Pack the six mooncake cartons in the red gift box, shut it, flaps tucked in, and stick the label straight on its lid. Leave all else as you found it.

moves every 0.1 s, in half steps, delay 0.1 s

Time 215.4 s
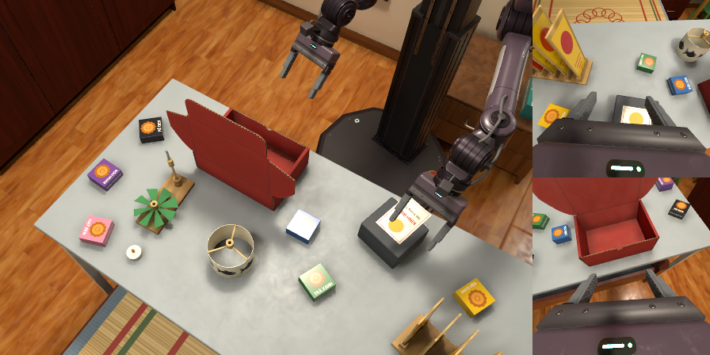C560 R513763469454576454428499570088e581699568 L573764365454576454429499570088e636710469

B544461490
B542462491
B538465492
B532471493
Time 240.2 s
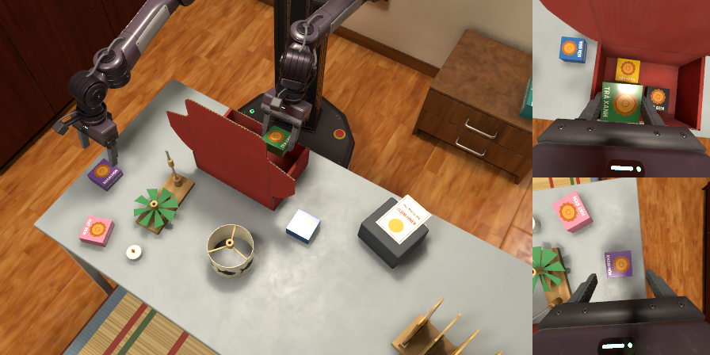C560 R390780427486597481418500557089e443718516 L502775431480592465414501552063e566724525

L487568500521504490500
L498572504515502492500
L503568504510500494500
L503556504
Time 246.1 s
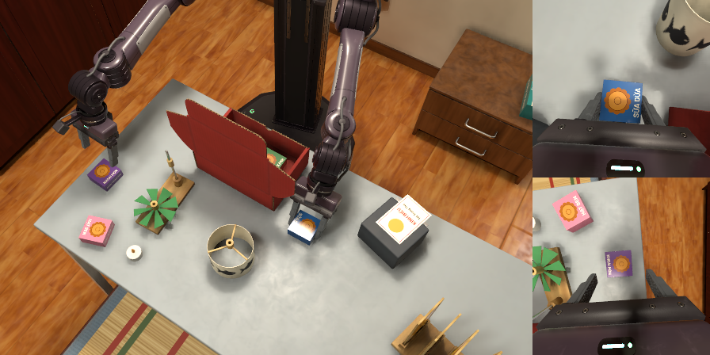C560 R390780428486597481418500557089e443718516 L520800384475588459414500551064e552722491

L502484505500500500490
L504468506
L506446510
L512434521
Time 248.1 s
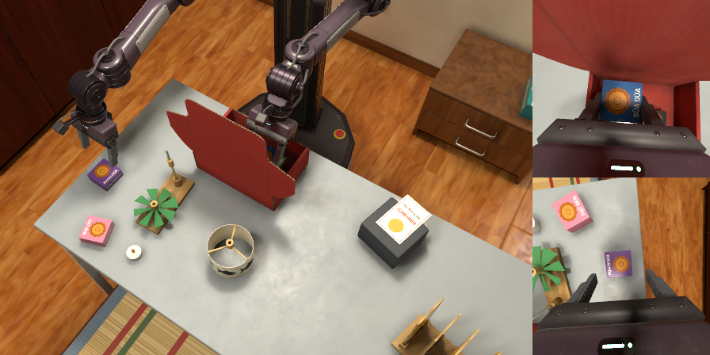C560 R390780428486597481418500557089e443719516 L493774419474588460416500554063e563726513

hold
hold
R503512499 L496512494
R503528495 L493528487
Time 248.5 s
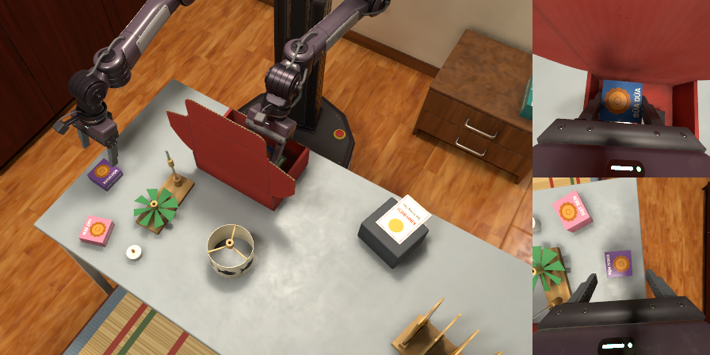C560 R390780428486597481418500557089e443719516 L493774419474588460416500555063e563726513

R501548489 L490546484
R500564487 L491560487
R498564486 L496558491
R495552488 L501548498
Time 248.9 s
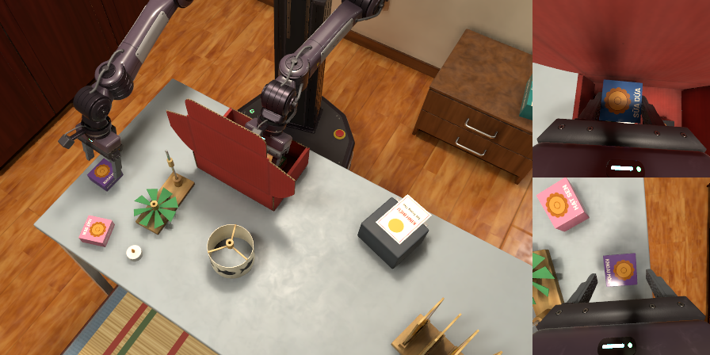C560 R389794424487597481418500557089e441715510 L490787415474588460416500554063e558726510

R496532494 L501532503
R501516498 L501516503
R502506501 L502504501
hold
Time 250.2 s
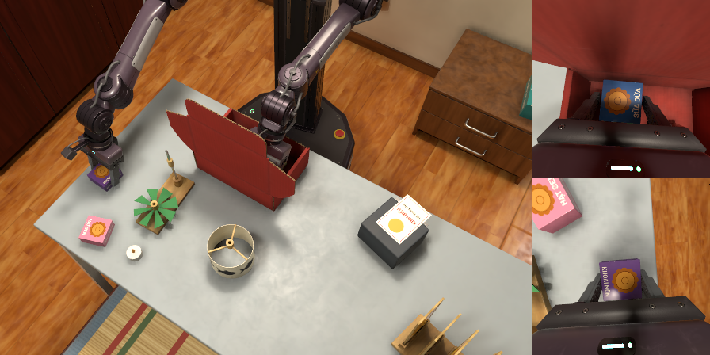C560 R389800423486597481418500558064e439712506 L490793415474588460416500555077e557725509

R504464504 L504482502
R507442508 L502468501
R511428519 L503458504
R520430539496502503500 L505454507
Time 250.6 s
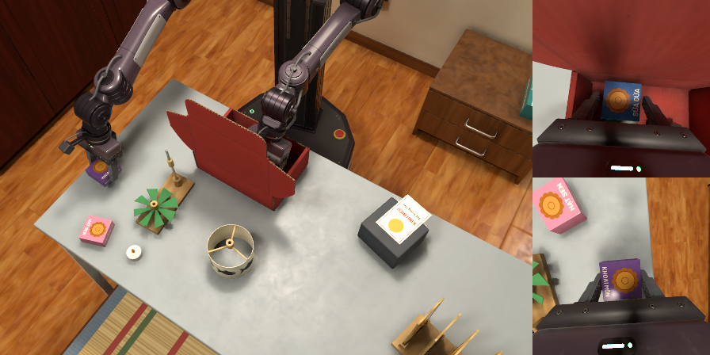C560 R389793424486597481418500558064e441715510 L490789415474588460416500555077e558725510

R532442561496506503500 L507452513500500500511
R541454579496508503500 L513450518500498500500
R545460588496508504500 L519450521497496501500
R546462590496508504500 L523452521495494502500
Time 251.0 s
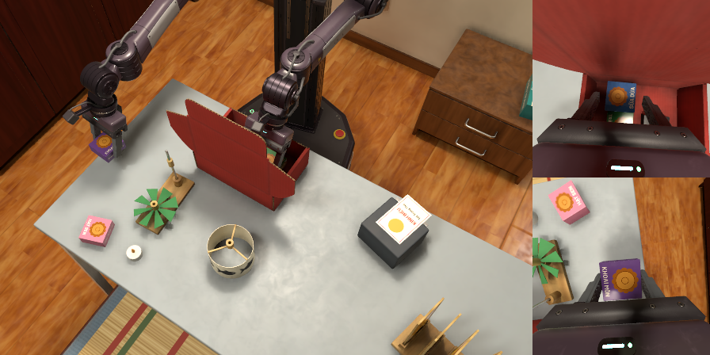C560 R395779436484596479421500561064e449723527 L492778418474588460416500554077e561726512

R544462591496510504500 L529454519494490504500
R545464590496510504500 L530456515491488504500
R546464590496508504500 L533456514488486505500
R544462591496508504500 L533456514488484505500
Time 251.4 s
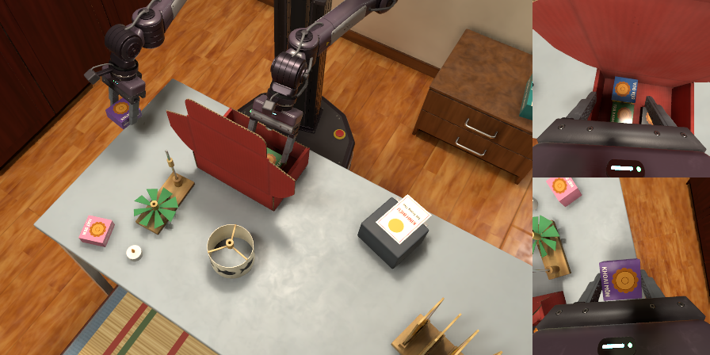C560 R405771456479595476425500566064e455726550 L498768422475585453412501548088e570725516

R544462591496510504500 L532454516488484505500
R545464590496510504500 L533454514488486505500
R542466586496508503500 L531458513491486504500
R531472567498506504500 L525468513494488504500
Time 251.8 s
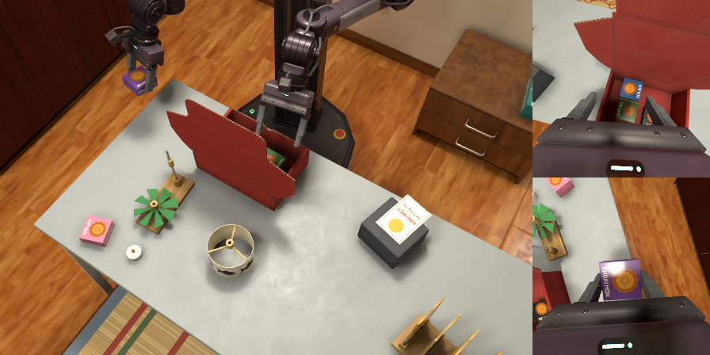C560 R415763476474593474430500571064e455720575 L505758425477579443407500537088e581723516

R520482544499504502500 L516478508495492502500
R512492521500502500500 L507490504
hold
hold
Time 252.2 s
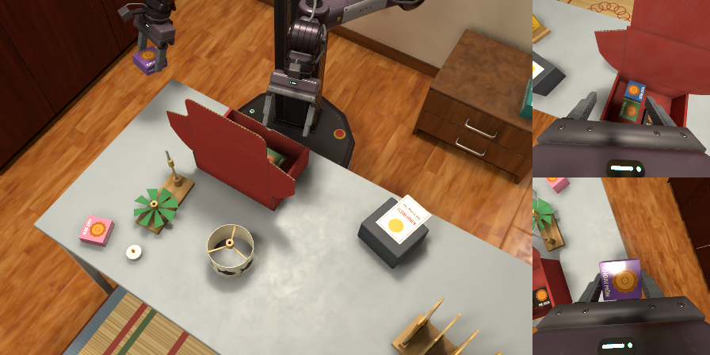C560 R420758486472592473432500573064e450713587 L509753427480577439405500531088e585722514

hold
hold
hold
hold
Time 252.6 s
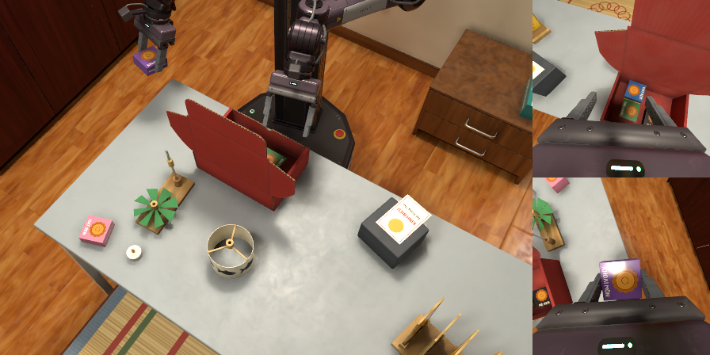C560 R420758486472592474432500573064e449712587 L509753427480577439405500532088e586722514

hold
hold
B500500503
B499499511
R503498504 B498497522
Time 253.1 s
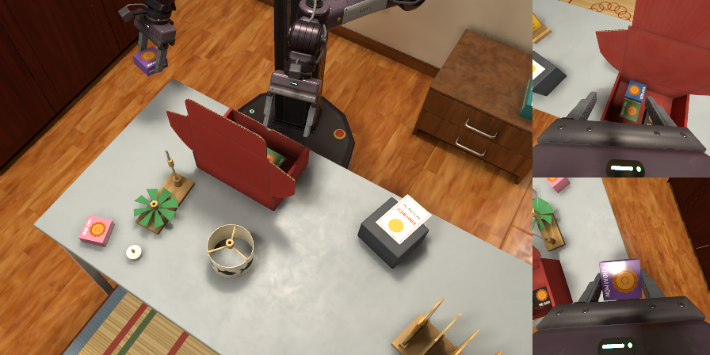C560 R421758485472592473431500572064e449712586 L510753427481577439405500530088e586722515

B497495534
B496493544
B495492554
B494491562
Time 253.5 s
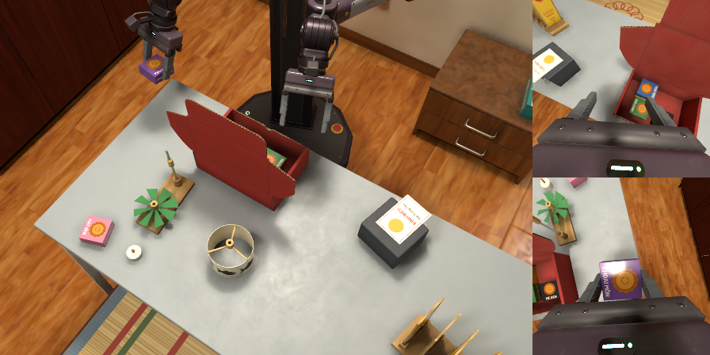C560 R426758477475592470423500564064e444712582 L521753429487577437402500520088e587722523

B494490568
B494489572
B494489574
B494488576
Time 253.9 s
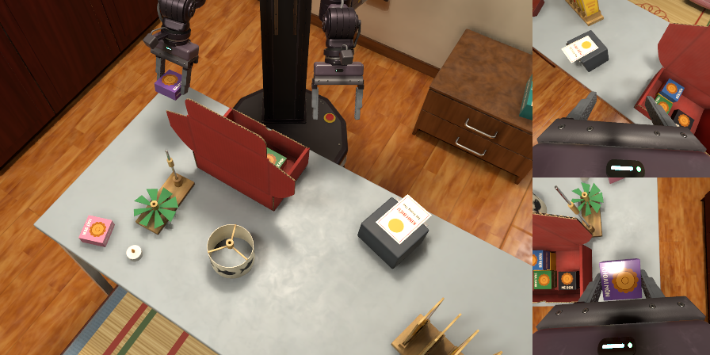C560 R439758463482592466412500547064e434712570 L542753436501577436400500498088e586722541

B494488575
B494489572
B494491567
B494491560
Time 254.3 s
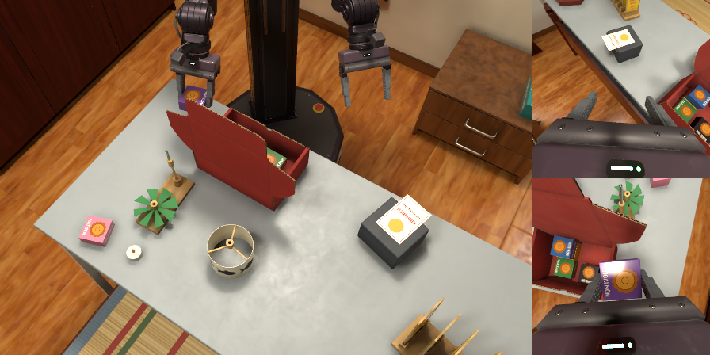C560 R455758451490592463403500525064e426712554 L561753449516577438403500476088e580722561

B495492552
B496494543
B497496532
B498497521
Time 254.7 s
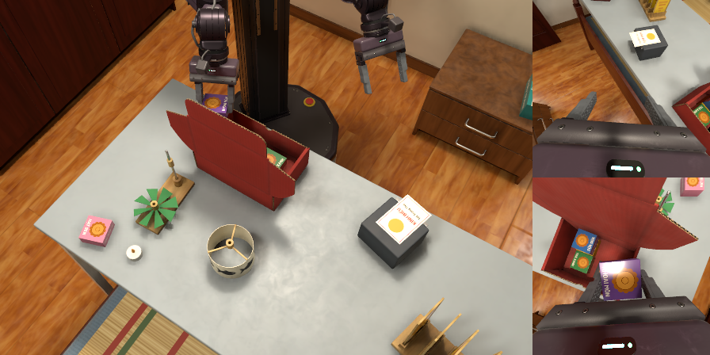C560 R467758446496592462401500510064e423712542 L573753460525577441408500462088e574722575

B500498510
hold
hold
hold
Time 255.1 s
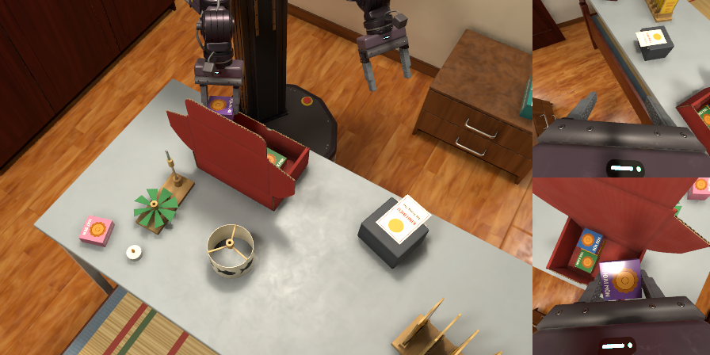C560 R469758445497592462400500508064e422712539 L575753461526577442409500459088e572722578

hold
R504504497500506500500
R504512491500512500500
R505522480500522500500
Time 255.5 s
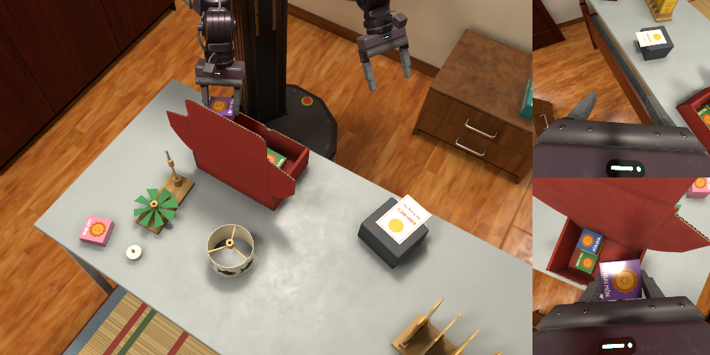C560 R470759445496592462401500511064e421712538 L575753462526577441409500459088e572722578

R511528474500528500500
R510532471500532500500
R511532474500532500500
R512532477498532499500
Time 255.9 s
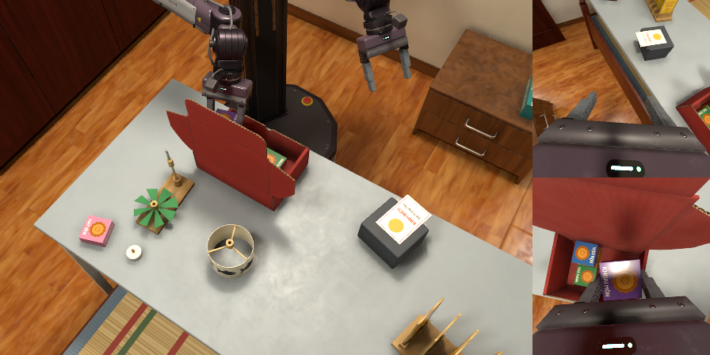C560 R472767438486592464406500535064e417715517 L574753461526577442409500459088e572722578

R510532476500532500500
R505538476504526497500
R501548476507518495500
R496558480513510493500
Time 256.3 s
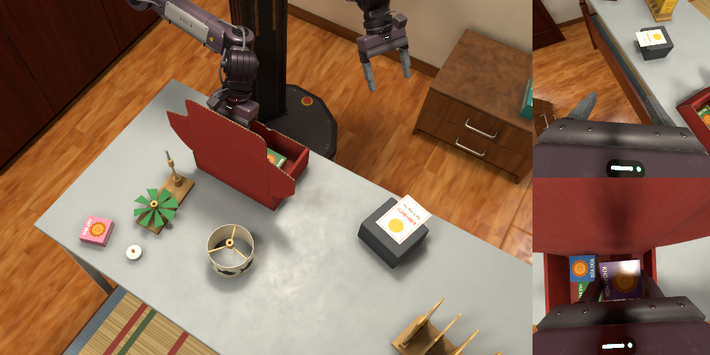C560 R473775432481593469415500552064e423718511 L574753461526577442409500459088e572722578

R492566485514504489500
R491568491512500490500
R493566496507498495500
R496554498504498497500
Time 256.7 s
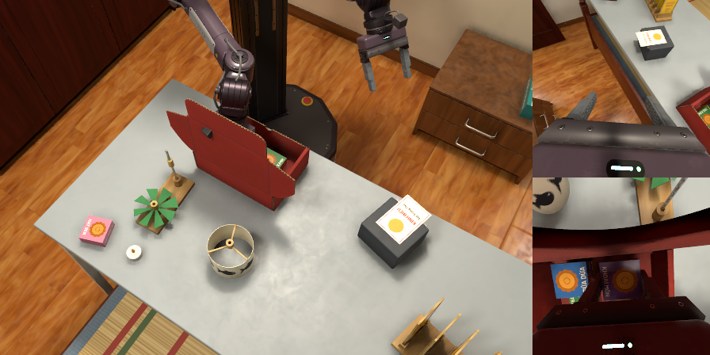C560 R472790429486597479416500555064e444724520 L575753462526577441409500459088e572722578

R497542501
R499526502
R499512502500500500514
R499504502
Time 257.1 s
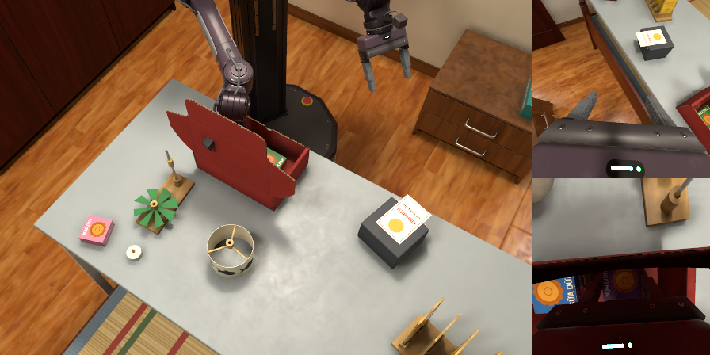C560 R471799429487597480416500554064e451725521 L575753461526577441409500459088e572722578

hold
hold
hold
hold
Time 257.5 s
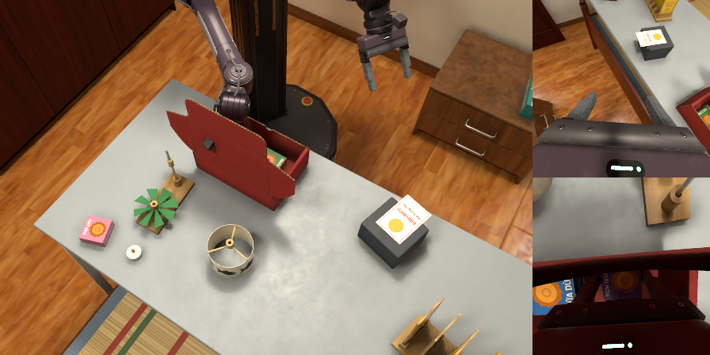C560 R471799429487597480416500554078e451725521 L575753462526577441409500459088e572722578

R499496502
R501484503
R501466503
R500442504496500503500
R503422508490500506511
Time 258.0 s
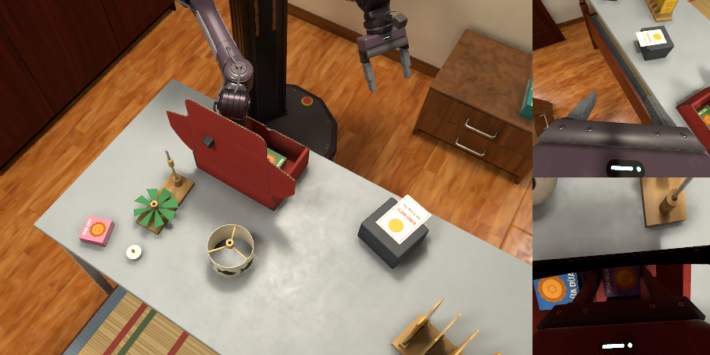C560 R471795429487597480416500554078e449725521 L575753461526577441409500459088e572722578

R505414516485500508500
R499418529483500512500
R478442545487498509500
R452470556493496505500
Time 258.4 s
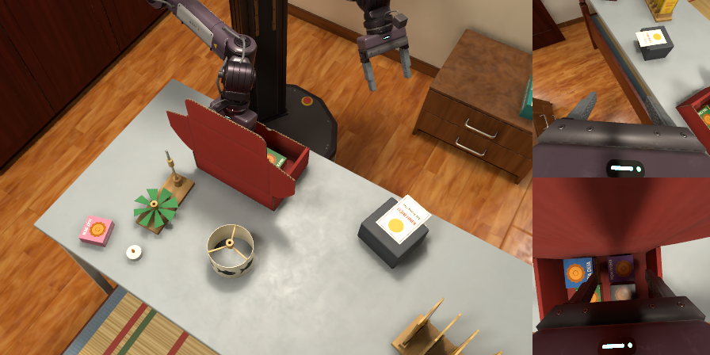C560 R472777432481594470416500554089e429720514 L575753462526577441409500459088e572722578

R436486564496494503500
R428494567496492503500
R425498570497492501500
R422498566497494501500e533450657
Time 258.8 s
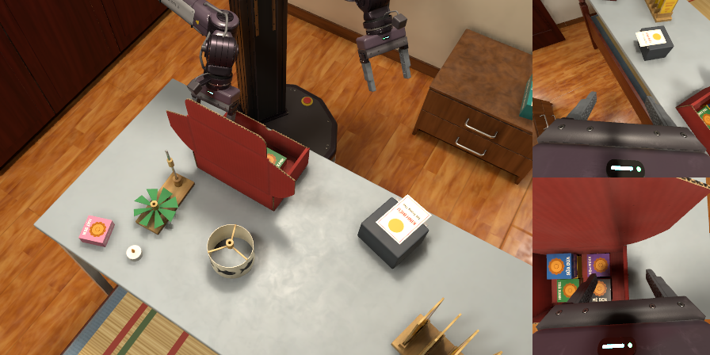C560 R459773445481592465413501550089e417712530 L574753461526577441409500459088e572722578

R421498563496494503500
R421502554496492503500
R418510530497492501500
R418516503497492501500
